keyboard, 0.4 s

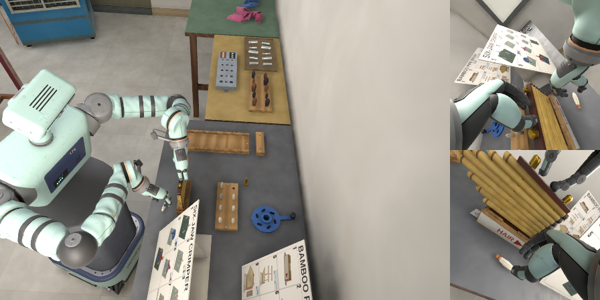R -192 1006 545, 1 100 3, 96 0 -27, 24, tips 13 21 104, 18 58 105, 4 58 105. L -115 891 592, -2 100 5, -31 -6 95, 21, tips 13 -22 104, 18 -54 105, 3 -57 106. Base. Camera 1063, 4 78 62, 100 -5 0

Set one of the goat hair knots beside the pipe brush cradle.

R> d1 f5 L> z3 index 0 -1 0
